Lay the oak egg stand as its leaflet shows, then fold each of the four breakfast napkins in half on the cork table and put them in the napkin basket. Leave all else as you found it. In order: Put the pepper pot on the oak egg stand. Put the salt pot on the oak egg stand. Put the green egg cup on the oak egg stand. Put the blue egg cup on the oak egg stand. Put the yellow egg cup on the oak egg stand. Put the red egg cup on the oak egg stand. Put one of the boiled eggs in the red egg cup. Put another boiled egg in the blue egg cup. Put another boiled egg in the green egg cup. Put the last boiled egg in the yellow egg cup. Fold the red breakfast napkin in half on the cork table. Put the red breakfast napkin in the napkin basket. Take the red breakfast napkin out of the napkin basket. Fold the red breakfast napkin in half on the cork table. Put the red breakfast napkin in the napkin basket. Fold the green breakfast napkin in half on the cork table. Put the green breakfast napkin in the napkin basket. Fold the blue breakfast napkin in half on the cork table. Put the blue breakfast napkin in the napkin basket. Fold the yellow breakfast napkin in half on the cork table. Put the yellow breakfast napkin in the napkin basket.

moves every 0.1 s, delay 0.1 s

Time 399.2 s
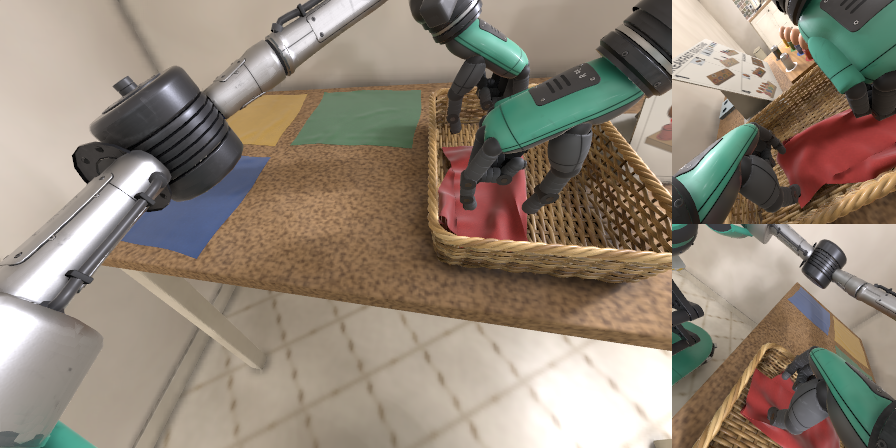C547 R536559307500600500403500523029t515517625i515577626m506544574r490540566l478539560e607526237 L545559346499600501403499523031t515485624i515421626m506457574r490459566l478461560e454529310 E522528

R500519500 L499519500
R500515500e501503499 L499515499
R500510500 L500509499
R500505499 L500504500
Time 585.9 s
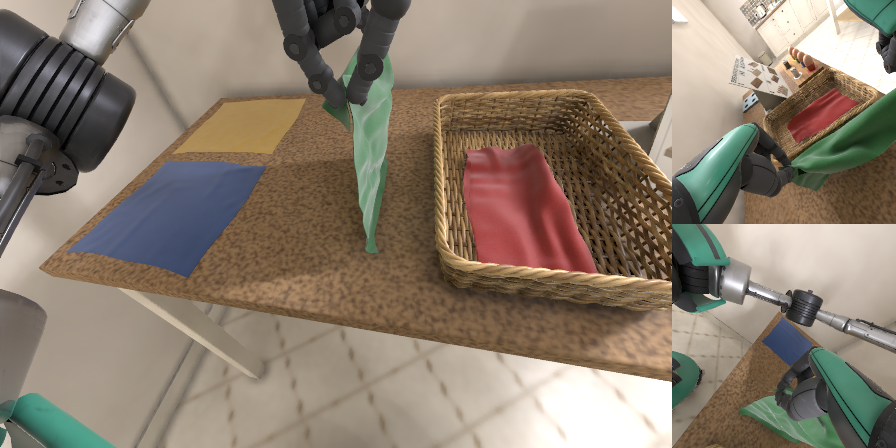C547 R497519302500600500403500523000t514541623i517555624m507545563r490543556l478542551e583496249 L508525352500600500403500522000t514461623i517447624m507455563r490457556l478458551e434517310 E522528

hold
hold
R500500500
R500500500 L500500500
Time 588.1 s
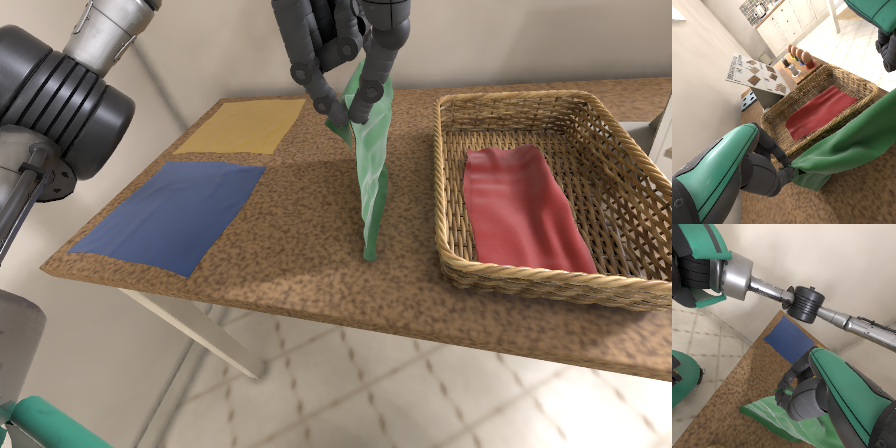C547 R496524302500600500403500522000t514541623i517555624m507545563r490543556l478542551e584497250 L507529352500600500403500522000t514461623i517447624m507455563r490457556l478458551e431519310 E522528

R487510502e493499504 L487509502
R487509502e492501506 L487509502
R487509502e492501506 L487509502
R488509503e492500505 L487510503
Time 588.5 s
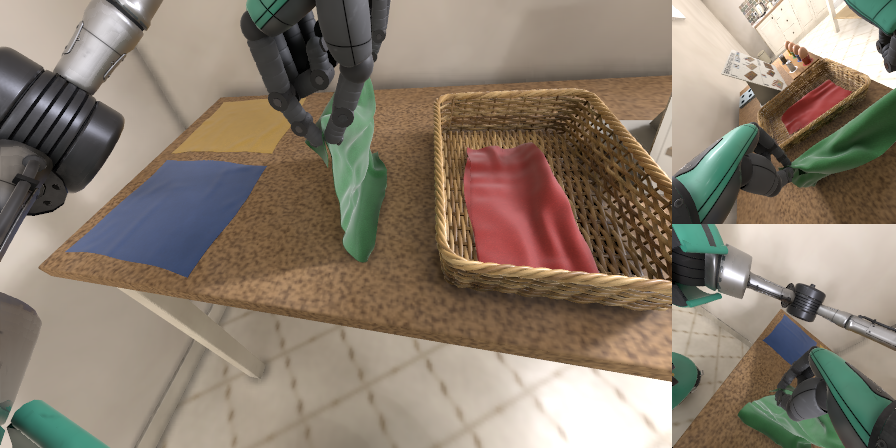C547 R490528303500600500403500522000t514541623i517555624m507545563r490543556l478542551e580497253 L502533354500600500403500522000t514461623i517447624m507455563r490457556l478458551e426522309 E522528

R487509503 L487510503
R487510502 L488510502
R487510502 L487509502
R488509502 L487509502
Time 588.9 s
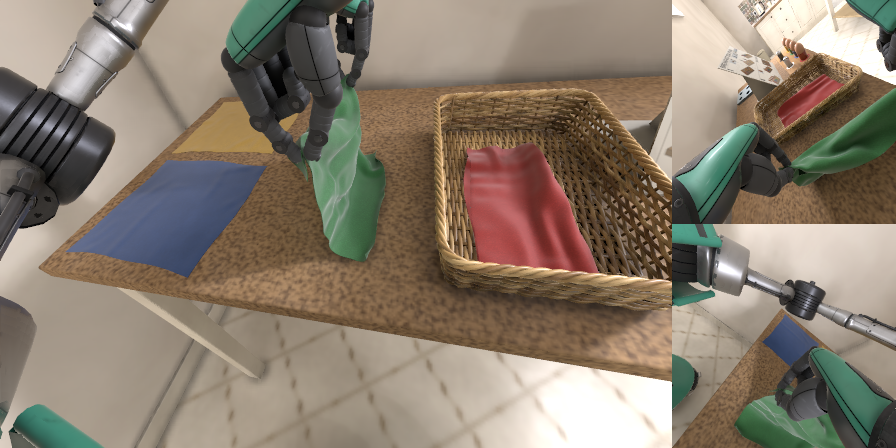C547 R485532304500600500402500522000t514541623i517555624m507545563r490543556l478542551e577498255 L496538355500600500403500522000t514461623i517447624m507455563r490457556l478458551e422525309 E522528

R488509502 L487510502
R488510502 L488510502
R488511502 L488509503
R488510503 L488510503
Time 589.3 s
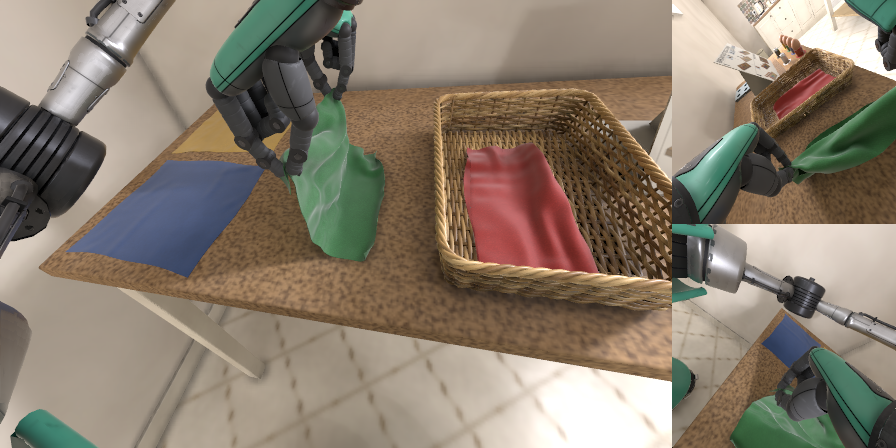C547 R479537305500600500403500522000t514541623i517555624m507545563r490543556l478542551e573499258 L491542356500600500403500522000t514461623i517447624m507455563r490457556l478458551e418527307 E522528

R487510503 L488510502e490501496
R487510502 L488510502
R488509501 L488509502
R490509502 L489509502
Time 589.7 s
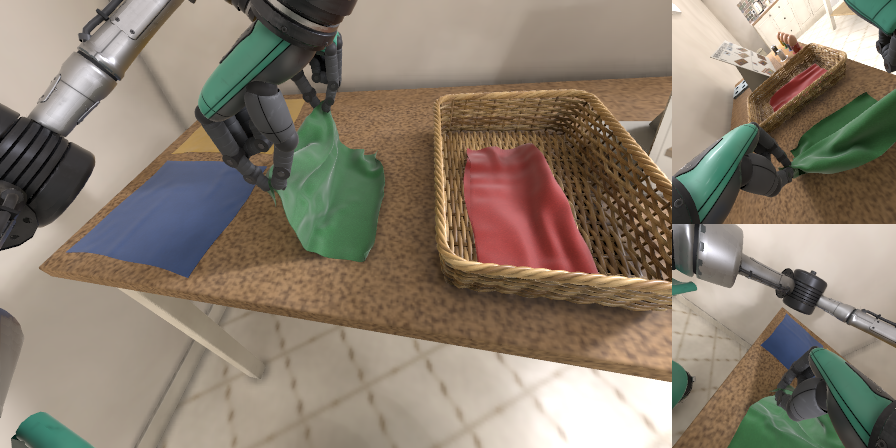C547 R474542307500600500403500522000t514541623i517555624m507545563r490543556l478542551e569501260 L486547357500600500403500522000t514461623i517447624m507455563r490457556l478458551e414529306 E522528

R491508502e492499502 L491507502
R494505501 L493505501
R495503500 L495503500
R497501500 L498501500
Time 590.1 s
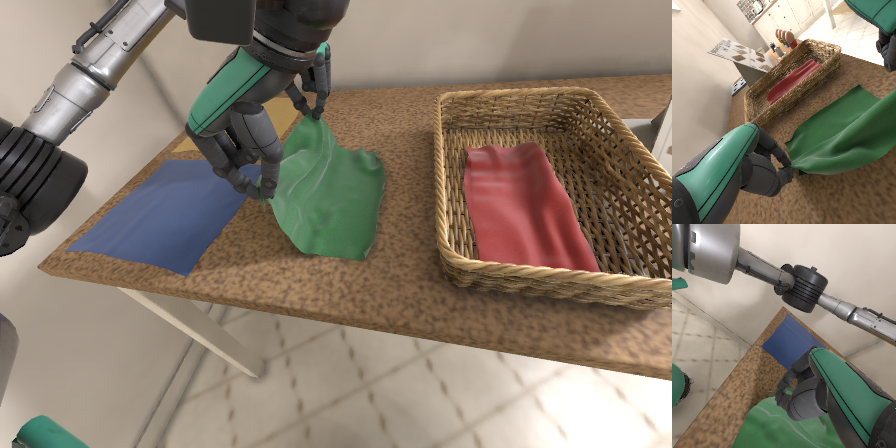C547 R470544307500600500403500522000t514541623i517555624m507545563r490543556l478542551e566501261 L482550358500600500403500522000t514461623i517447624m507455563r490457556l478458551e411530305 E522528

hold
L500500500
hold
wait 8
R501502499500500501500 L500501500500500501500
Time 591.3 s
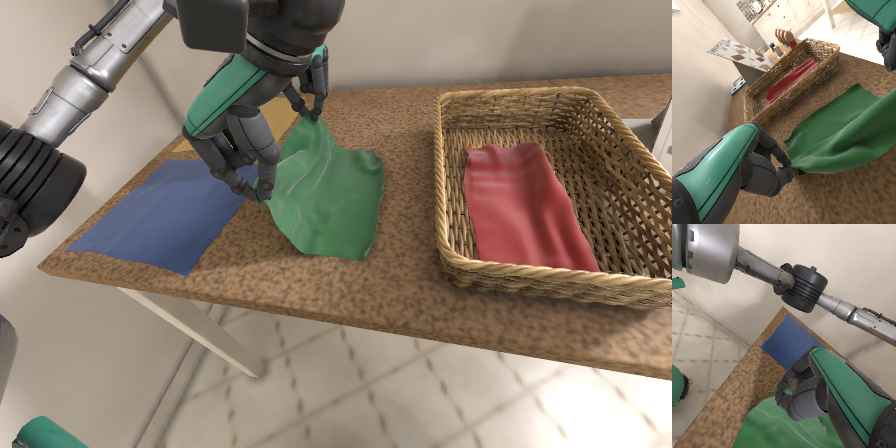C547 R469545308500600500403500522000t514541623i517555624m507545563r490543556l478542551e565501262 L481550358500600500403500522000t514461623i517447624m507455563r490457556l478458551e411530305 E522528

R502505499 L501504500501500502500
R503508500501500502500 L502506500501500502500
R504510500501500503500 L502508499501500503500
R506512499501500504500 L503509499501500503500
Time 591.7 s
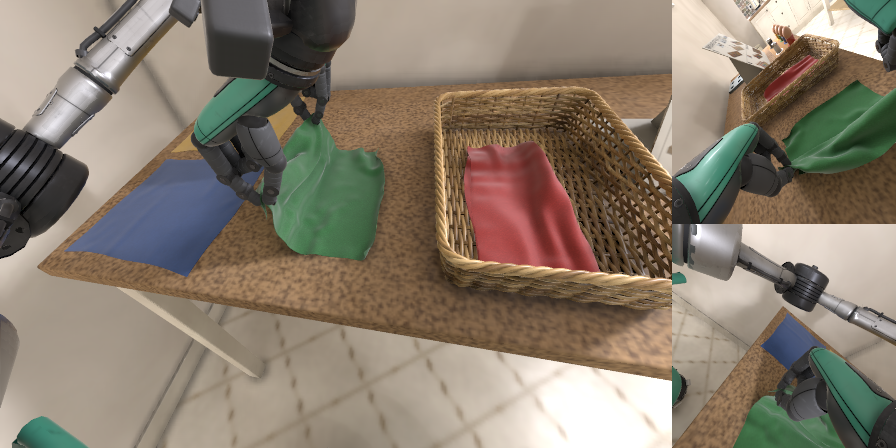C547 R470548308498600501403497522000t514541623i517555624m507545563r490543556l478542551e567502262 L481552358497600501403497522000t514461623i517447624m507455563r490457556l478458551e411531305 E522528

R508513498501500504500 L504510499501500504500
R509513498501500505500 L506510499501500504500
R510512498501500505500 L507509498501500505500
R512511498501500505500 L508508498501500505500
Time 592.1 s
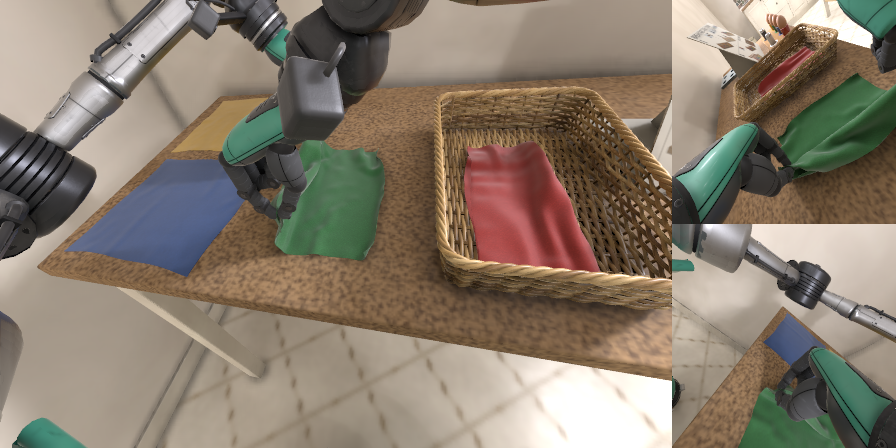C547 R473553307491600502403490522000t514541623i517555624m507545563r490543556l478542551e573507261 L483557358492600502403491522000t514461623i517447624m507455563r490457556l478458551e412531305 E522528

R513510498501500505500 L509507498501500505500
R513511497500500505500e517511494 L509507498501500505500
R512511497501500505500e516509493 L509507498501500505500
R511511497501500504500 L509507498501500504500
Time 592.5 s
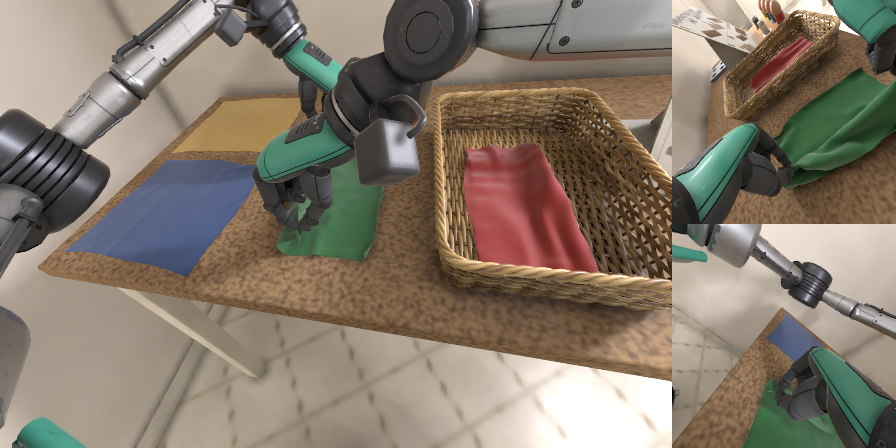C547 R479559306483599504404483522000t514541623i517555624m507545563r490543556l478542551e581512259 L486561358484599504404483522000t514461623i517447624m507455563r490457556l478458551e416532307 E522528

R511511497500500503500 L509508498501500504500
R512511498500500503500 L508509499501500503500
R512511498501500503500 L508508499501500503500
R510510498501500503500 L507507498501500503500
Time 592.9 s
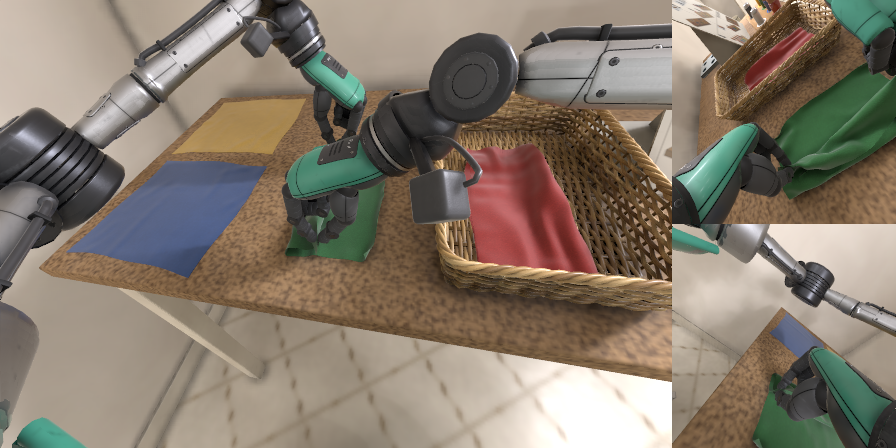C547 R484564306478598505405478522000t514541623i517555624m507545563r490543556l478542551e587517256 L490565357478598505405478522000t514461623i517447624m507455563r490457556l478458551e419532308 E522528

R508508498 L506505498501500502500
R505506499500500502500 L505504499500500502500
R504504499 L503503499
R503502499 L502501500
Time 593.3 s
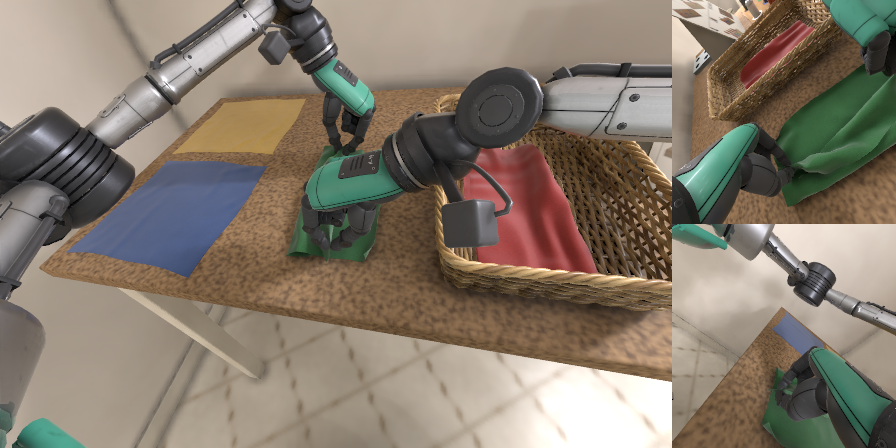C547 R487567305475597505406474522000t514541623i517555624m507545563r490543556l478542551e591521254 L493567357475597506406474522000t514461623i517447624m507455563r490457556l478458551e421532309 E522528

hold
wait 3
R500499500t502504499i501495499m500499501r500500501 Lt502494498i501506498
Rt501496500i499503500m500498504r500498503l501498502 L500499499t501503500i500497500m500499503r500502503l500500502
Rt501486502i499512501m500500506r500497505l500499505 Lt501512501i499486501m500503506r500502507l501503505
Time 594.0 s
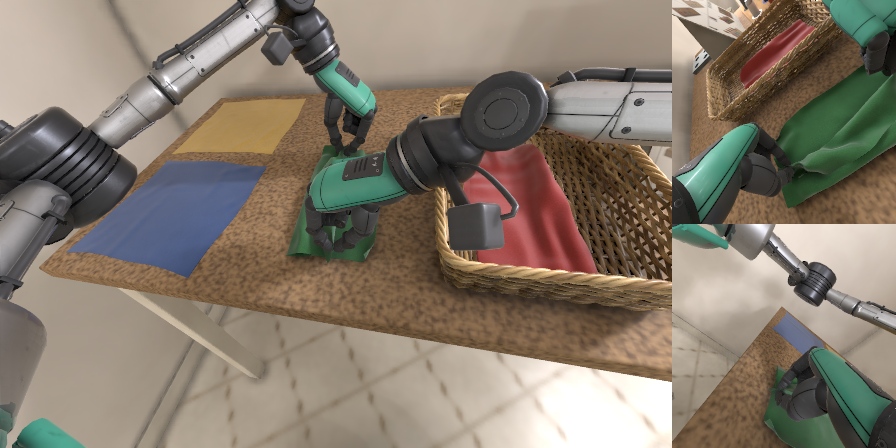C547 R487567305475597505406474522000t514540623i517555624m507545563r490543556l478542551e592522253 L493567357475597506406474522000t514461623i517447624m507455563r490457556l478458551e422533309 E522528

R499499500t500484501i498515501m500499506r500498509l500498505 Lt500515501i498483501m500501506r500502508l501503508
Rt500487501r500499507 L499499500t500513501l501502506
Rm500500502l500500502 Lm500500502r500501503
Rm500500502r500500502l501500502 Lt500502500m500500502r500500502l500500501
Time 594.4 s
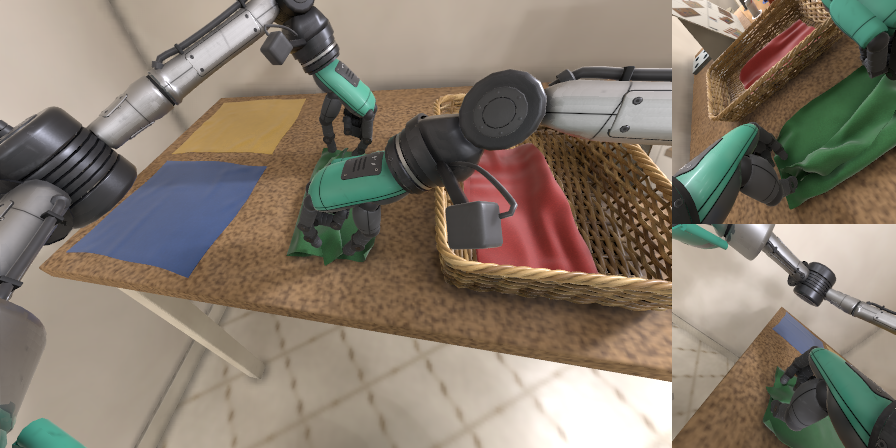C547 R487567305475597505406474522016t515525624i515569625m507543570r490540565l478539556e592522254 L493567357475597506406474522016t515475624i515431625m507456570r490459565l479461559e422533309 E522528

Lr500500501
Rm499500502l500500502 Lm499500502
R500496500500500499500m499500502l500500502 L500497500500500499500m499500502
R499493500500500498500m500500502 L499493500500500498500m500500502
R498489500500500496500m500500502 L498490499499500496500m500500502
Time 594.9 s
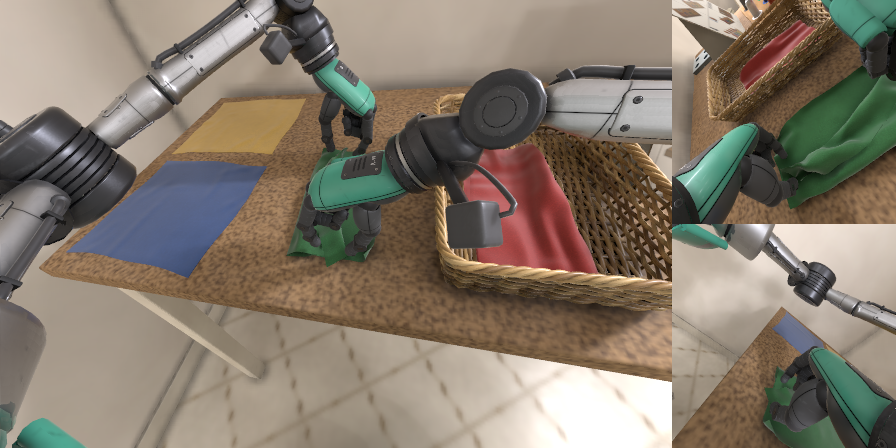C547 R487567305476597505406475522018t515524624i515570625m506543572r490540566l478539559e592522254 L493567357475597506406475522018t515476624i515430625m506457572r490460566l479461559e422532309 E522528

R498486500499500495500e492484503 L497488499499500495500
R495484502498500493500e487480505 L495485499499500494500m500499501e492495498
R492485504498500492500e481479508 L494484500499500493500
R489485506498500491500 L491484500498500492500
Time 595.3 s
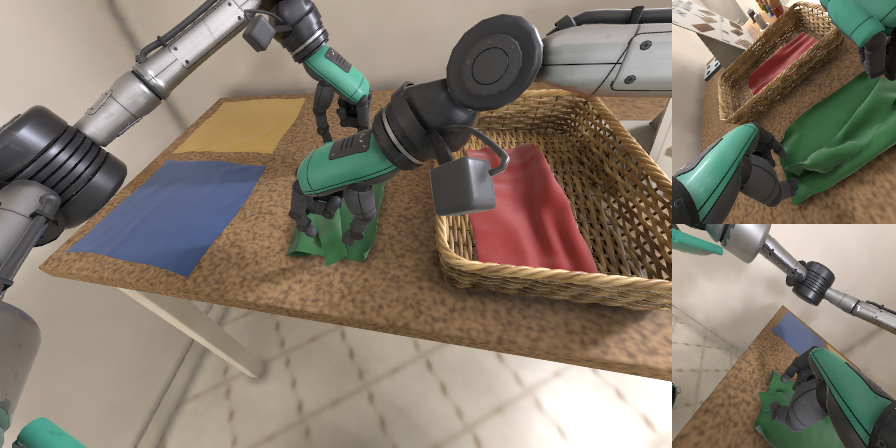C547 R486561305483598504404482522018t515524624i515570625m506543574r490540566l478539560e588515255 L492562356482598504404482522018t515476624i515430625m506457574r490460566l479461559e419531308 E522528

R489486507498500492500 L490485499498500491500
R490487506499500493500 L491487499498500492500
R491489505499500494500 L493490499498500493500
R494492504499500495500 L494492500499500495500
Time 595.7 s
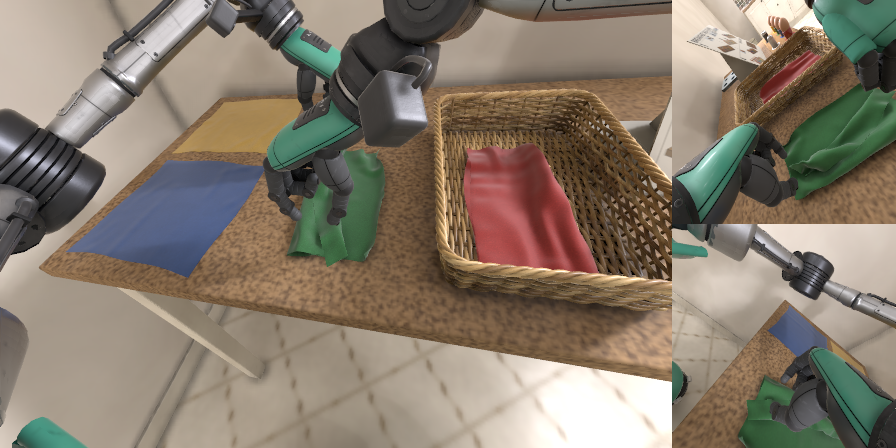C547 R483556308493600501403493523018t515524624i515570625m506543574r490540566l478539560e579508259 L489556356493600502403493522018t515476624i515430625m506456574r490460566l479461559e415531306 E522528

R496495503500500497500 L496494500499500497500
R498497501
R499499500500500499500
hold
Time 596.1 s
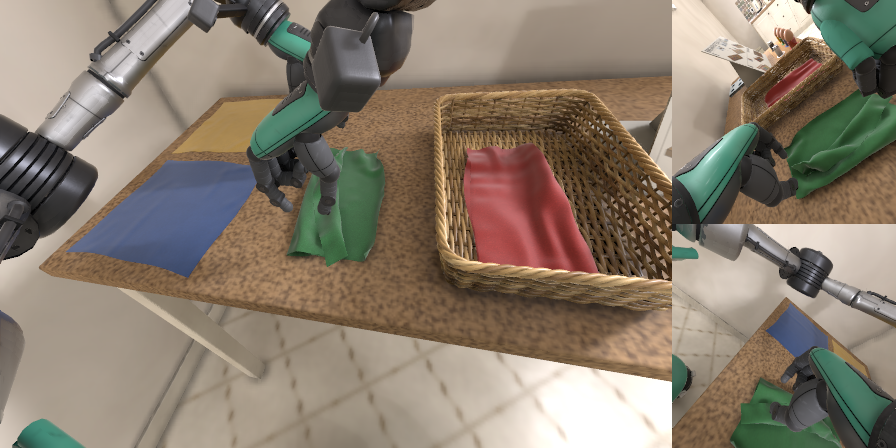C547 R480553309500600500403500523018t515524624i515570625m506543574r490540566l478539560e574506260 L487553356500600500403500523018t515476624i515430625m506456574r490460566l479461559e413532306 E522528

hold
L497500498
L495502497
L492504496
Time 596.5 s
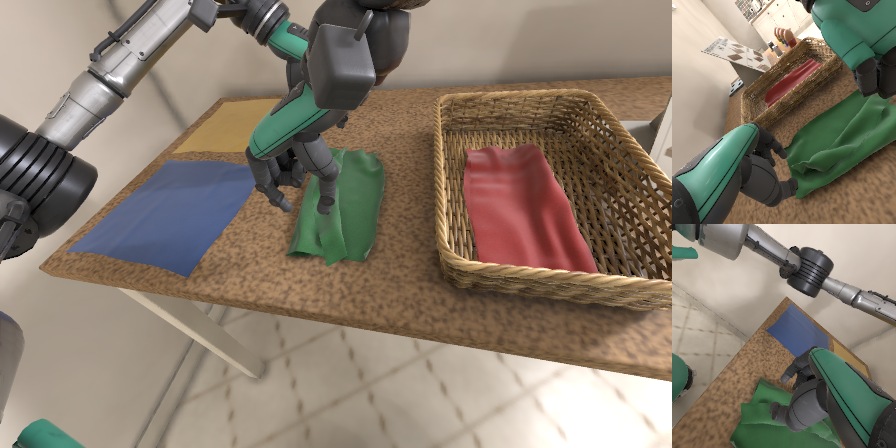C547 R480553309500600500403500523018t515524624i515570625m506543574r490540566l478539560e574506260 L486553356499600500403499523018t515476624i515430625m506456574r490460566l479461559e412532305 E522528

L491506495
L489507495
L487508494
L486508494
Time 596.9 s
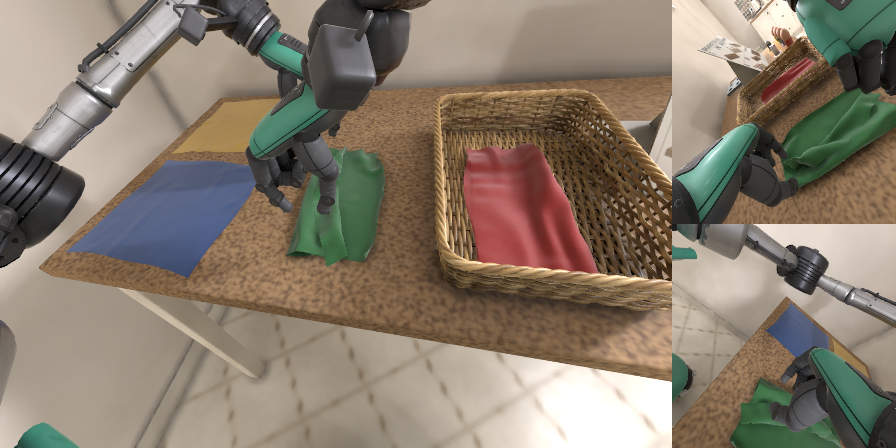C547 R480553309500600500403500523018t515524624i515570625m506543574r490540566l478539560e574506261 L483556354499600500403499523018t515476624i515430625m506456574r490460566l479461559e408533303 E522528

L487508493
L488509493
L488510494
L491512496
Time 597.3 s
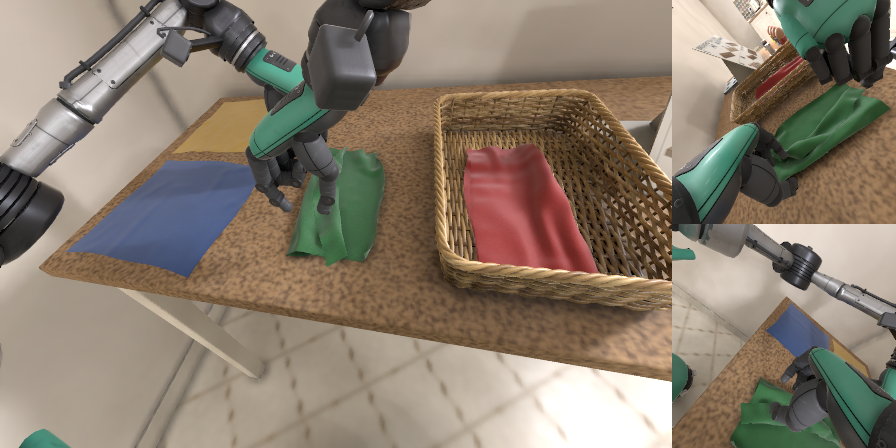C547 R480553309500600500403500523018t515524624i515570625m506543574r490540566l478539560e574506261 L477560352499600500403499523018t515476624i515430625m506456574r490460566l479461559e402535300 E522528

L494514497
L497514498
L499512499
L499509499
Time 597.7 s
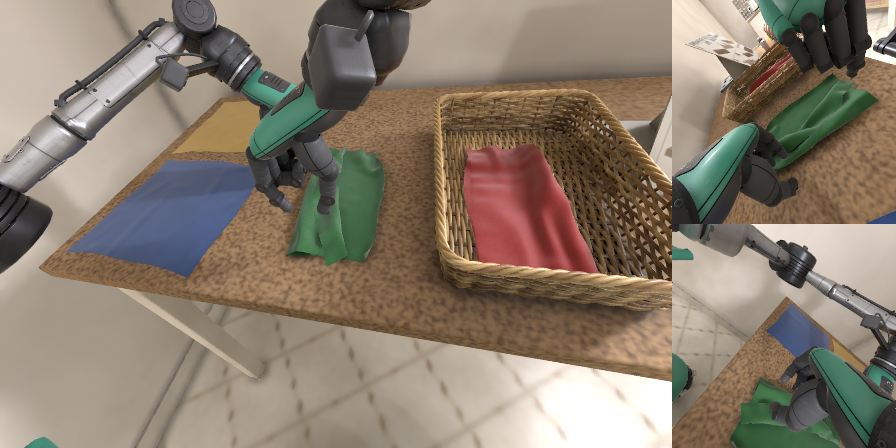C547 R480553309500600500403500523018t515524624i515570625m506543574r490540566l478539560e574506261 L474565350500600500403500523018t515476624i515430625m506456574r490460566l479461559e399537298 E522528

L500506499
L502503499
L505501498e500497500
L507499498
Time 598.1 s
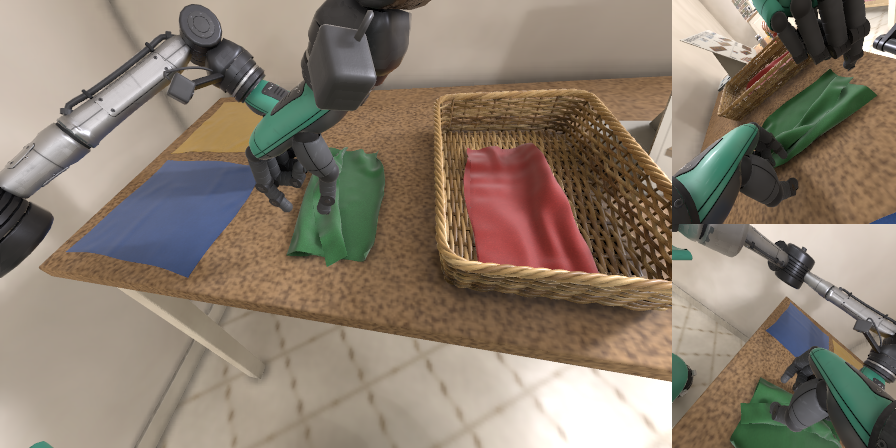C547 R480553309500600500403500523018t515524624i515570625m506543574r490540566l478539560e574506261 L474568350500600500403500523018t515476624i515430625m506456574r490460566l479461559e398538297 E522528

L506497499
L505497499
L505496499
L506496498
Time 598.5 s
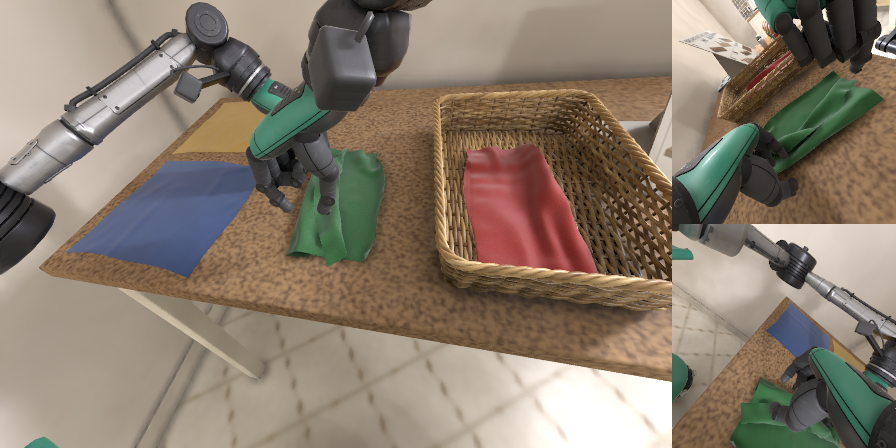C547 R480553310500600500403500523018t515524624i515570625m506543574r490540566l478539560e574506261 L477568349499600500403500522018t515476624i515430625m506456574r490460566l479461559e399537298 E522528

L506495498
L505496498
L505496499
L506496499
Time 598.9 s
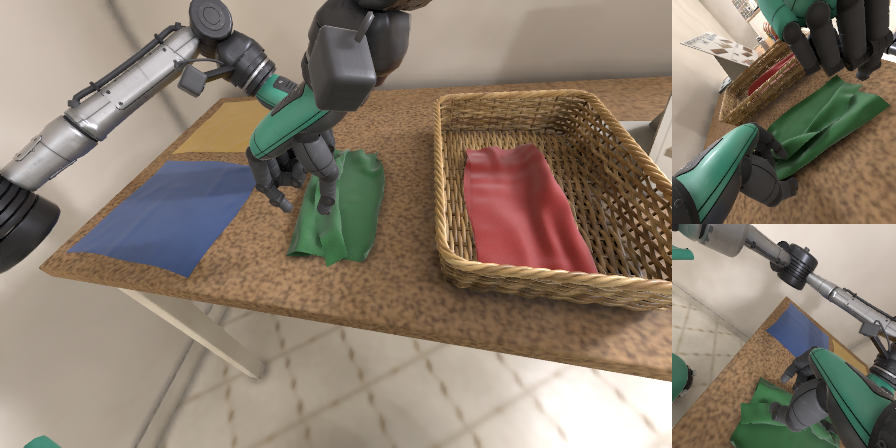C547 R480553310500600500403500523018t515524624i515570625m506543574r490540566l478539560e574506261 L479566349499600500403499523018t515476624i515430625m506456574r490460566l479461559e400537299 E522528

L506497498
L506498498
L506498498
L507499498
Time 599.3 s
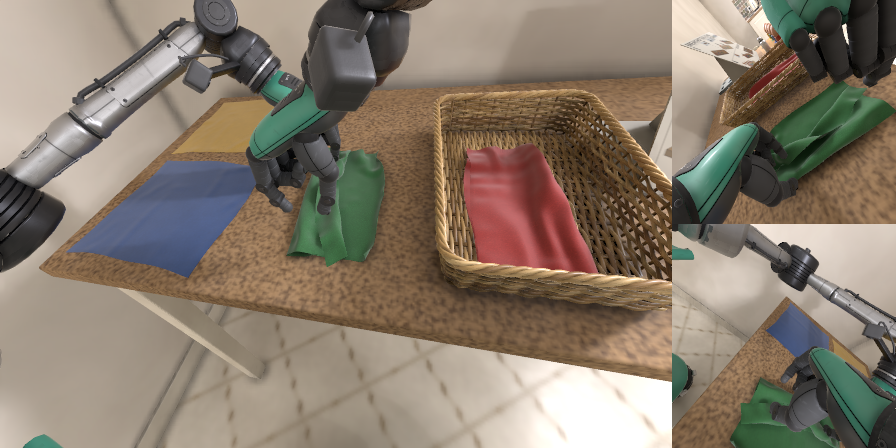C547 R480553310500600500403500523018t515524624i515570625m506543574r490540566l478539560e574506261 L481565348499600500403499523018t515476624i515430625m506456574r490460566l479461559e402536300 E522528

L507499498
L505500499
L504500499
L504500499
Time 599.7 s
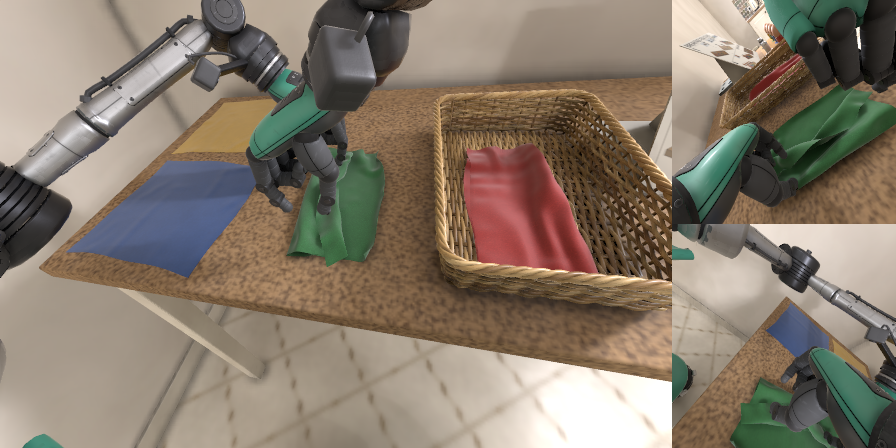C547 R480553310500600500403500523018t515524624i515570625m506543574r490540566l478539560e574506261 L484565348499600500403500523018t515476624i515430625m506456574r490460566l479461559e403537301 E522528

L503499499
hold
hold
hold
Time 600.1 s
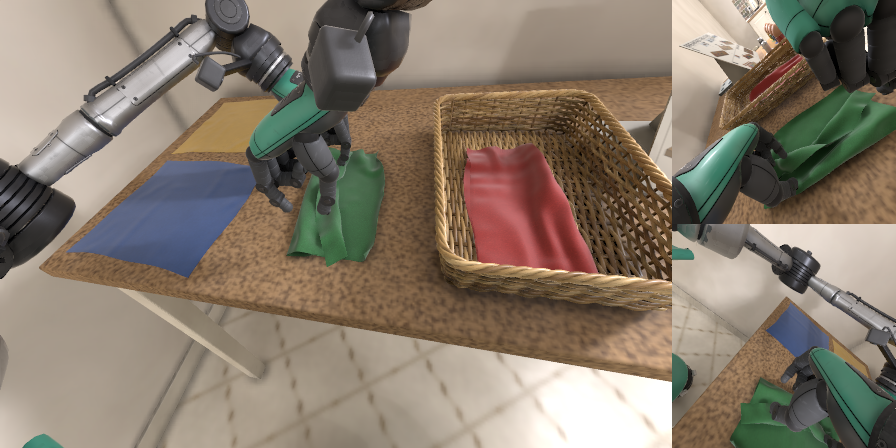C547 R480553310500600500403500523018t515524624i515570625m506543574r490540566l478539560e574506261 L485565347499600500403499523018t515476624i515430625m506456574r490460566l479461559e404537301 E522528

R500499498 L499497499500500498500
R499499497 L497495497499500496500
R498499495 L496493495499500494500
R497499493 L495492493499500493500
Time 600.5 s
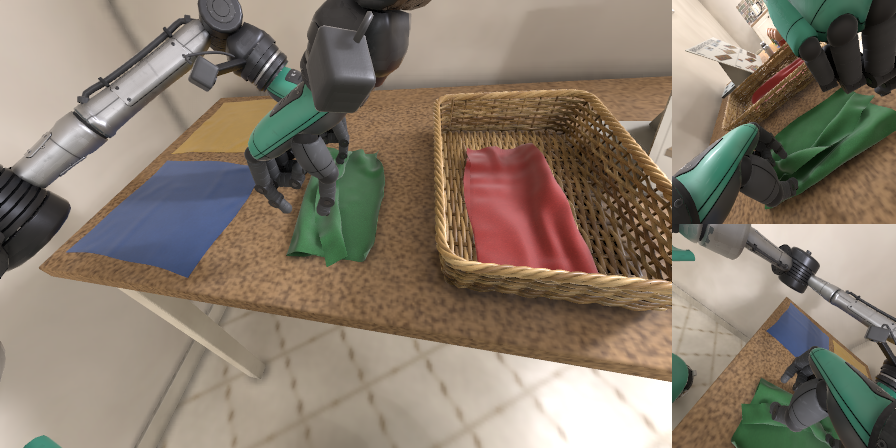C547 R480553309500600500403500523018t515524624i515570625m506543574r490540566l478539560e574506260 L485564347502600499403502523018t515476624i515430625m506456574r490460566l479461559e402537300 E522528

R497499492 L495494491498500492500
R496499492 L495497488498500491500
R496499491 L495499486498500490500
R496499491 L495499486498500491500
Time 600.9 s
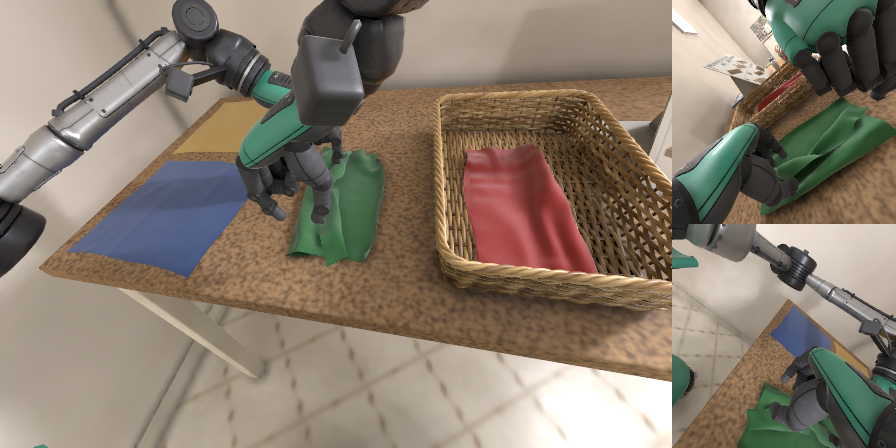C547 R478553305500600500403500523018t515524624i515570625m506543574r490540566l478539560e574505260 L483562342516599497404516522018t515476624i515430625m506456574r490460566l479461559e397538296 E522528

R496499491 L495499485498500491500
R496499491e501495497 L496500485498500491500
R496499491e500494497 L497502486498500492500e486497486
R497499491e500496498 L498504488498500494500
